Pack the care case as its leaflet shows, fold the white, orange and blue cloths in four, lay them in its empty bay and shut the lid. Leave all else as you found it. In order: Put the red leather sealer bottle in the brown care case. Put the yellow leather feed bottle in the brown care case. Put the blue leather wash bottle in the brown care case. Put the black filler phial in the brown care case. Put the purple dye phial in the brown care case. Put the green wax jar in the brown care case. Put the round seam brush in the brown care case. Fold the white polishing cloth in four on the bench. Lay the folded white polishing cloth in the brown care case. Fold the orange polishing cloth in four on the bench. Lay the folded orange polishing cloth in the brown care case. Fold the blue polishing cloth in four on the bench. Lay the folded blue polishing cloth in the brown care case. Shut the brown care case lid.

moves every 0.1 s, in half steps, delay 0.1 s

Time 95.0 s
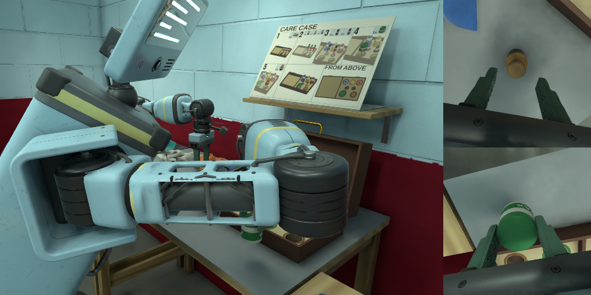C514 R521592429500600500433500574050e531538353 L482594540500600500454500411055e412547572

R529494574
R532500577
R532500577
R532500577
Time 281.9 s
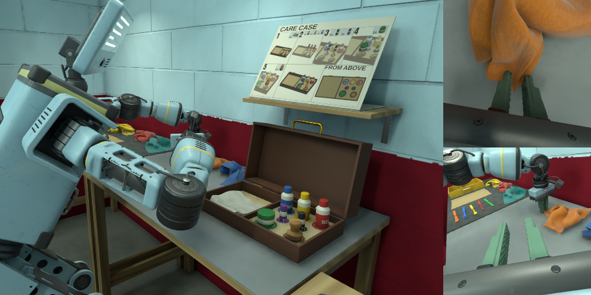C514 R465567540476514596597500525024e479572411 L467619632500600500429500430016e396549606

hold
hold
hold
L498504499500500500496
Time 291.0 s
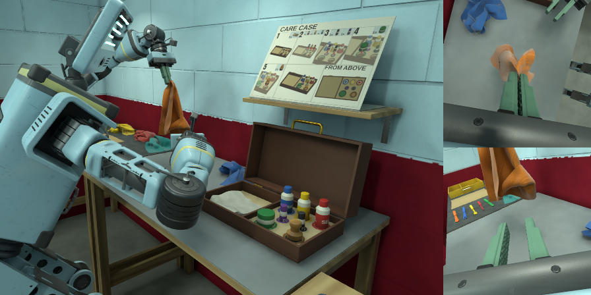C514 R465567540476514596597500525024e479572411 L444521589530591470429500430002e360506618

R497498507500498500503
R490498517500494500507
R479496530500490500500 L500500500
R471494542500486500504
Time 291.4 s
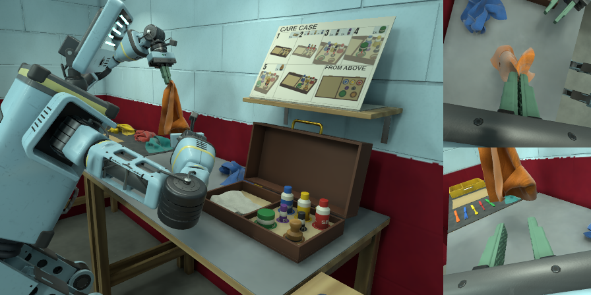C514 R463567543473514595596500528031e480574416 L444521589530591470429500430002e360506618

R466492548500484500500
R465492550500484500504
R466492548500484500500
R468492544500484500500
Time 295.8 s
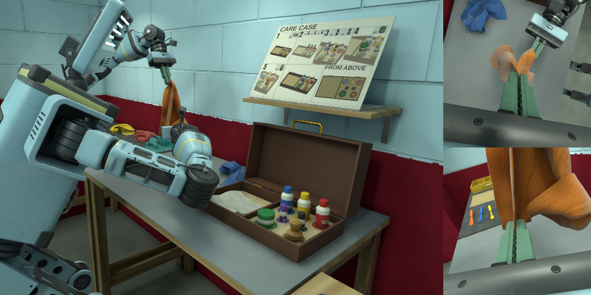C514 R444568575455516588589500546002e486578454 L444521589530591470429500430002e359506618

R502486490485496490500 L487508500503502504500
R503482488481494489500 L485510499
R503482488481494489500 L484512501504500502500
R502482487481496489500 L484512501504500502500
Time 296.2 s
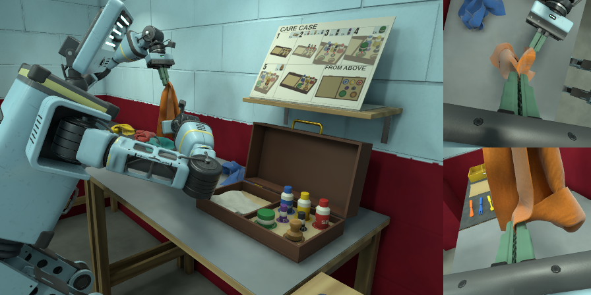C514 R445564573453529584587499549002e488570455 L441523589528592471428500430002e357507619

R503482488481496489500 L485510499503502504500
R504482487481494489500 L485510499503502504500
R504482487479494488500 L484512501503500504500
R504482487479494488500 L482512500503500504500e493514510
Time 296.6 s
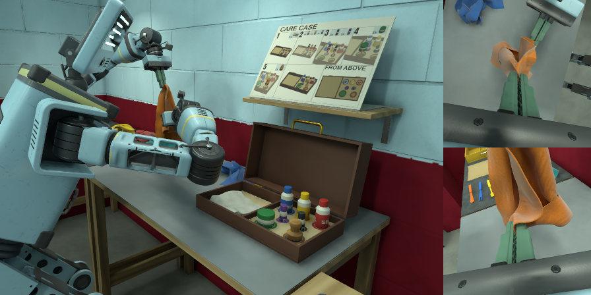C514 R446560570454544577585499552002e490561458 L438526589526593473428500431002e355507620

R504482487480496491500 L483510499e498516510
R504482487480496491500 L485512499504502502500
R504482487481494489500 L485512499503502504500
R505482485482494487500 L485510499503500504500
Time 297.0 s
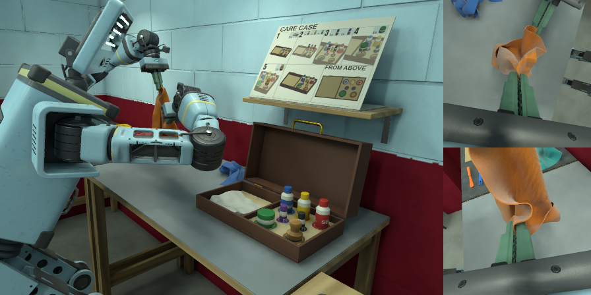C514 R447556567455559568584500555002e490552461 L434528589524594475427500431002e354510622

R505482485482496487500 L485512499503500504500
R503482484482496487500 L483512499504502502500
R503482484482494487500 L483510499504500502500
R504482482482494487500 L485510499503500504500
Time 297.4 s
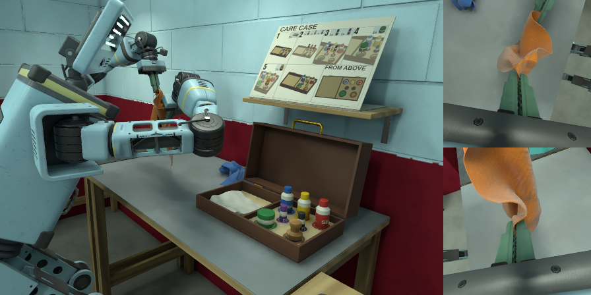C514 R448553564460571557582499558002e490543465 L431531589522595477427500432002e351511623

R504482482483496485500 L486512498503500504500
R504482482483496485500 L486512498503502504500
R506482483482496487500 L484510497504502502500
R504482482482494487500 L484510497503500504500
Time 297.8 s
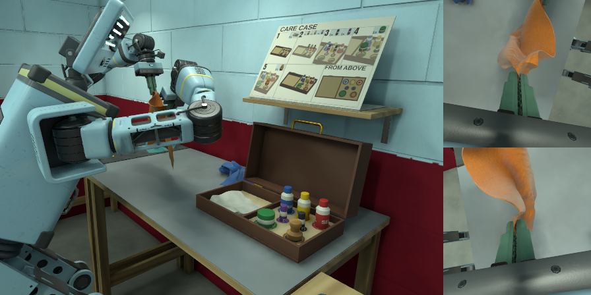C514 R449549560466582546579499561002e488535468 L427533588519596479427500432002e349511624

R504482482482494487500 L483510499503500504500
R506480483483496485500 L484512497505500504500
R506480483483496485500e485456513 L486512498
R505480480480494486500 L486510498504502502500
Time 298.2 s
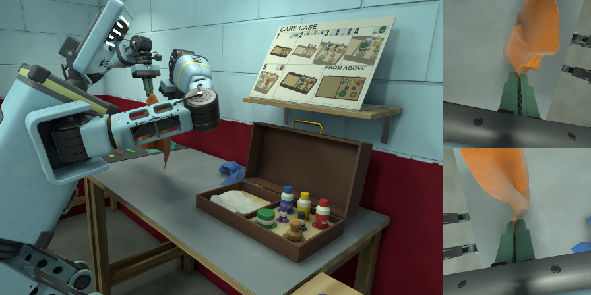C514 R450544556474590534577499564002e485526471 L424536587517597482427500432002e348512624

R505480480482494487500 L484510497503502504500
R506482483482496487500 L484510497503500504500
R505482485485496486500 L486510498503500504500
R503486488487496490500 L490508498
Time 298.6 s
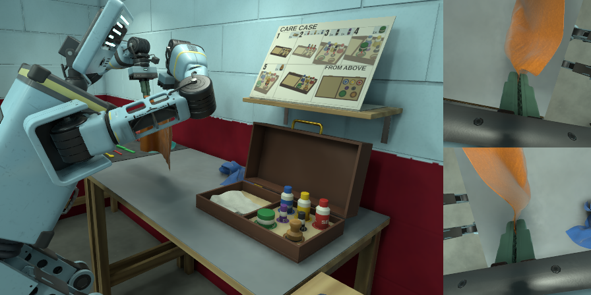C514 R451540552482596520575500566002e482519475 L420538587515598484427500432002e346512625

R502492492492498494500 L494504499
L498502499
hold
hold
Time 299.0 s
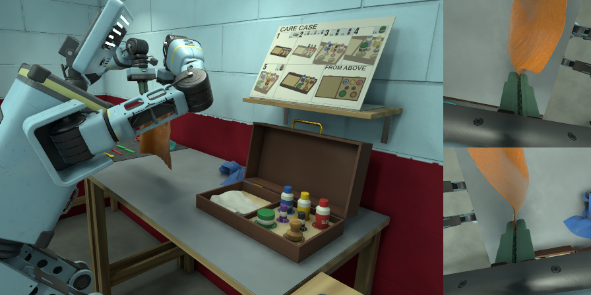C514 R452539551486598515574500567002e481517476 L419539587514598484426500432002e346512625

hold
hold
hold
hold
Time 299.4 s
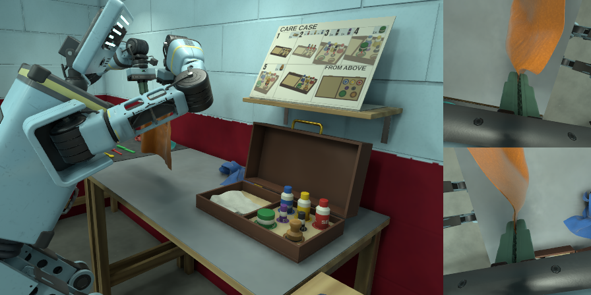C514 R452539551486598515574500567002e481517476 L419539587514598484426500432002e346512625

hold
hold
hold
hold
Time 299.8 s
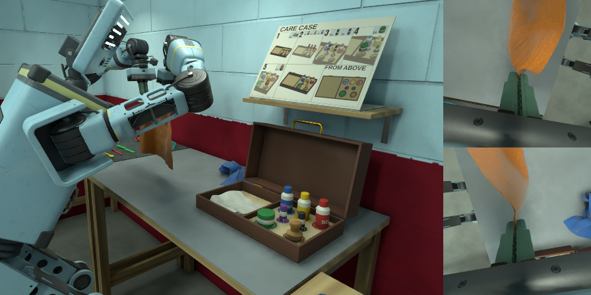C514 R452539551486598515574500567002e481517476 L419539587514598484426500432002e346512625

hold
hold
hold
hold
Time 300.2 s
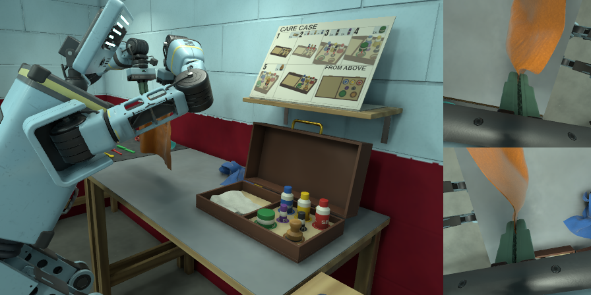C514 R452539551486598515574500567002e481517476 L419539587514598484426500432002e346512625

hold
hold
hold
hold
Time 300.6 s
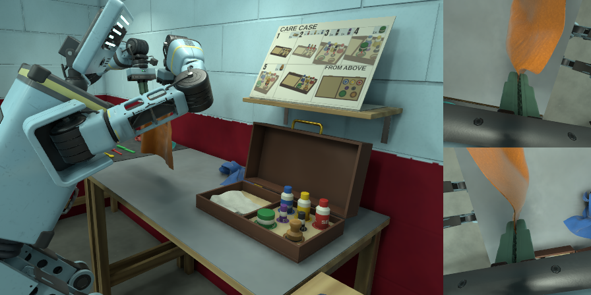C514 R452539551486598515574500567002e481517476 L419539587514598484426500432002e346512625

R500502496 L496502498
R497504492 L492506498
R493510486 L485510495
R490516480 L478514494
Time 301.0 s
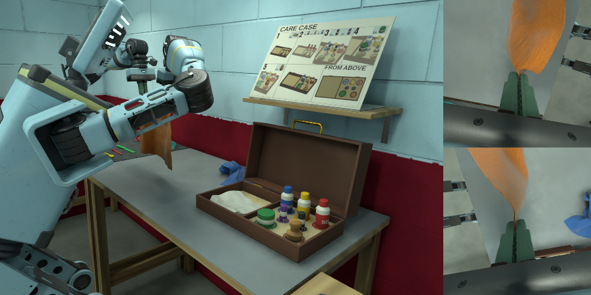C514 R451539550486598515574500567002e481518474 L418539586514598484426500433002e344513626

R490518475 L475518492
R491516476 L477516491
R493512483 L483512494
R496508489 L488508497
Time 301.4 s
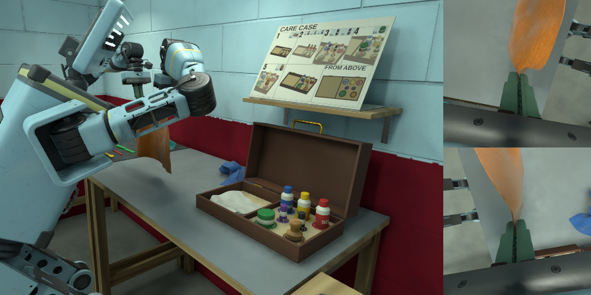C514 R449543545486598515574500567002e483520470 L413543584514598484426500433002e340515627

hold
hold
hold
hold
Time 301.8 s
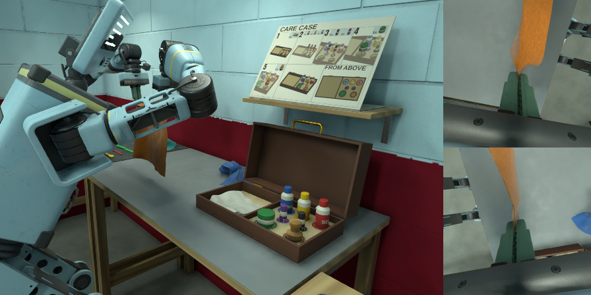C514 R449544544486598515574500567002e484520470 L412544584514598484426500432002e340515627

hold
hold
R500506500 L500506500502500501500
R501512498498500499500 L500514500
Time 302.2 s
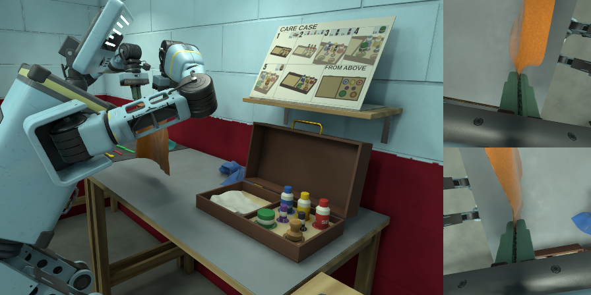C514 R449544544486598515574500567002e484521470 L412544584514598484426500432002e340515627

R502524496497500496500 L497526501502500501500e495504502
R503532499497500496500 L497536501504500502500e494506504
R505536503496500498500 L498542504e498510504
R511536505 L500544504503500504500
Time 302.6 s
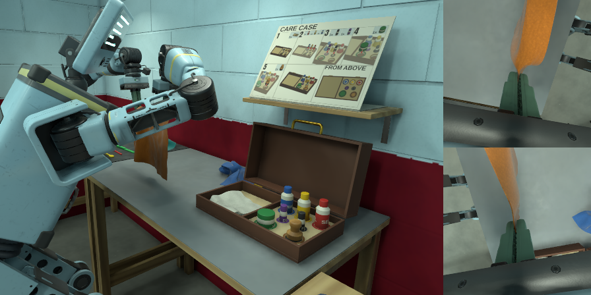C514 R449549544488598514574500567002e485523470 L412550584513598486426500432002e339517628

R514532509 L503544508
R518528513 L506542510
R521524517 L514536513
R524518520 L518530518
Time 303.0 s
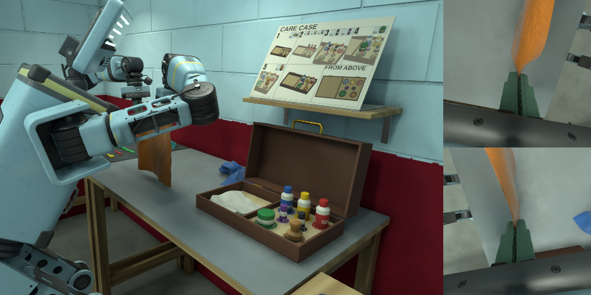C514 R453556546488598513574501567002e485527471 L413559586511598487426500432002e340521629

R526516524 L525524523
R528514525 L528520525
R530514525 L529518527
R528514525 L529514527
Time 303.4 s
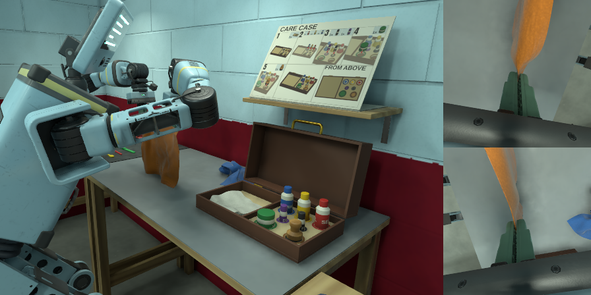C514 R458559551488598513574501567002e485529473 L418564591511598487426499432002e343524630

R526516524 L531514528
R526516524 L531516528e516504499
R525520523 L529520527e512502499
R525522523 L528524525
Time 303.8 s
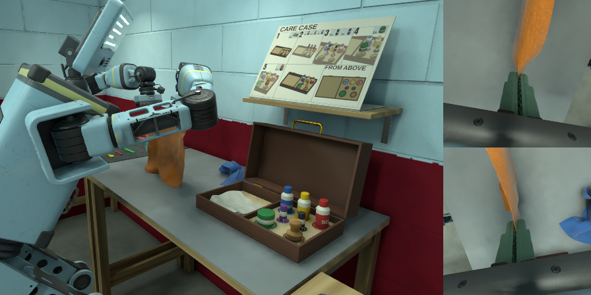C514 R464563556488598513574501567002e485531477 L425568597511598487426499432002e346525630

R524524520 L526526524
R522526519 L525528523
R522528519 L525530523
R522526519 L525530521
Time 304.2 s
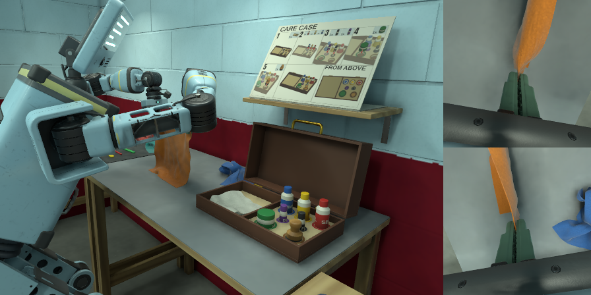C514 R469568561488598512574501567002e484534480 L430574602511598487426499432002e350528630

R520526518 L524530520
R520526518 L521528521
R515518514 L515520516
R509510509 L509512509
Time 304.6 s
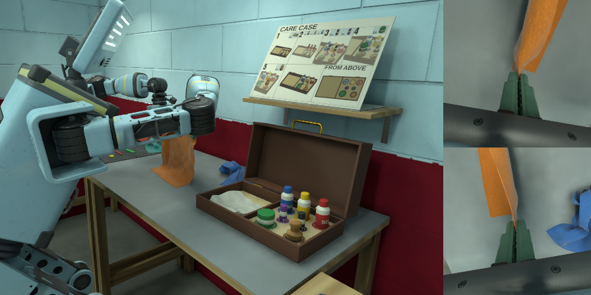C514 R474574565488598512574501567002e483537482 L435580607511598487426499432002e353530630

L505504503
R500502500
L500500500
hold
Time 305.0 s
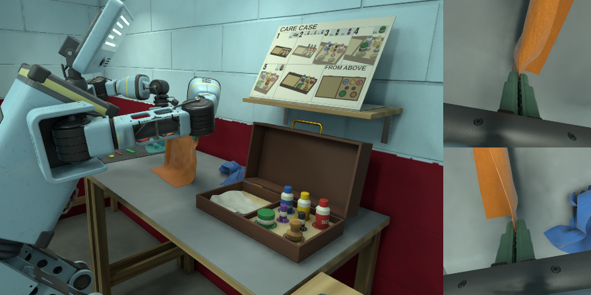C514 R474575565488598513574500567002e483537483 L436581607512598487426500432002e354531630

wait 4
R504504502 L504504502500502500500
R509510504500502500500 L506508505
R515522510500504500500 L514516509500502500500
R521530512500506500500 L518522513500504500500
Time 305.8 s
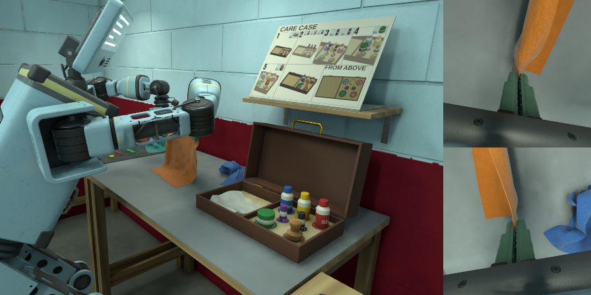C514 R475576566488598513575500566002e483538483 L437582608511598487426500433002e355532630

R523534513500508500500 L520524514500506500500
R524534514501508498500e498508510 L523524513501506498500
R524536514501508498500 L523526513
R521534512501508498500 L522526515500504500500
